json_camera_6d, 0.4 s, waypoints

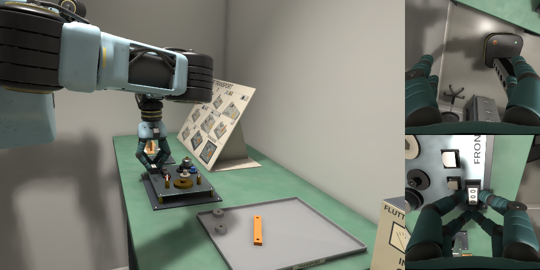R -148 85 926, -2 97 25, -95 6 -30, 12, tips 19 -13 130, 19 15 130, -19 4 131, -19 -7 131. L -407 -177 1021, -2 97 26, 58 22 -78, 112, tips 19 66 131, 19 -66 131, -19 -66 131, -19 66 131. Base. Camera 373, 2 -97 -26
{"right": {"position": [-0.148, 0.085, 0.926], "rotation": [0.309, 0.247, -0.918, -0.951, 0.064, -0.303], "gripper": 0.012, "thumb": [0.019, -0.013, 0.130], "index": [0.019, 0.015, 0.130], "middle": [-0.019, 0.004, 0.131], "ring": [-0.019, -0.007, 0.131]}, "left": {"position": [-0.407, -0.177, 1.021], "rotation": [0.813, -0.134, 0.566, 0.582, 0.220, -0.783], "gripper": 0.112, "thumb": [0.019, 0.066, 0.131], "index": [0.019, -0.066, 0.131], "middle": [-0.019, -0.066, 0.131], "ring": [-0.019, 0.066, 0.131]}, "base": [0.000, 0.000, 0.000]}

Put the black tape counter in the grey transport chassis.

{"right": {"position": [-0.147, 0.086, 0.926], "rotation": [0.308, 0.249, -0.918, -0.951, 0.065, -0.302], "gripper": 0.015, "thumb": [0.019, -0.016, 0.130], "index": [0.019, 0.017, 0.130], "middle": [-0.019, 0.006, 0.131], "ring": [-0.019, -0.009, 0.131]}, "left": {"position": [-0.407, -0.177, 1.021], "rotation": [0.813, -0.133, 0.567, 0.582, 0.221, -0.783], "gripper": 0.112, "thumb": [0.019, 0.066, 0.131], "index": [0.019, -0.066, 0.131], "middle": [-0.019, -0.066, 0.131], "ring": [-0.019, 0.066, 0.131]}, "base": [0.000, 0.000, 0.000]}
